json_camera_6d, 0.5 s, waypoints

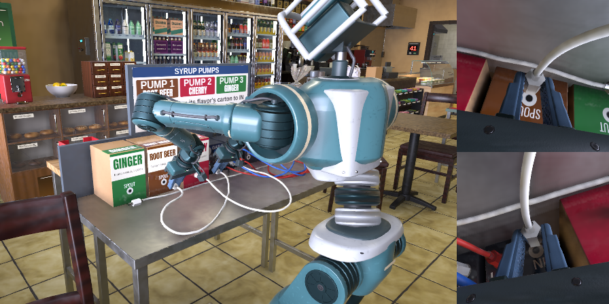R -46 74 1515, -47 68 57, -73 7 -68, 21. L -198 118 1317, -39 67 63, -73 19 -66, 21. Base. Camera 1326, 2 -96 -27
{"right": {"position": [-0.046, 0.074, 1.515], "rotation": [0.505, 0.731, -0.459, -0.725, 0.071, -0.685], "gripper": 0.021}, "left": {"position": [-0.198, 0.118, 1.317], "rotation": [0.560, 0.716, -0.416, -0.730, 0.191, -0.656], "gripper": 0.021}, "base": [0.000, 0.000, 0.000]}

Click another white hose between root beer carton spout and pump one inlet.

{"right": {"position": [-0.049, 0.078, 1.520], "rotation": [0.502, 0.733, -0.460, -0.727, 0.070, -0.683], "gripper": 0.000}, "left": {"position": [-0.200, 0.122, 1.319], "rotation": [0.561, 0.718, -0.411, -0.728, 0.192, -0.658], "gripper": 0.000}, "base": [0.000, 0.000, 0.000]}
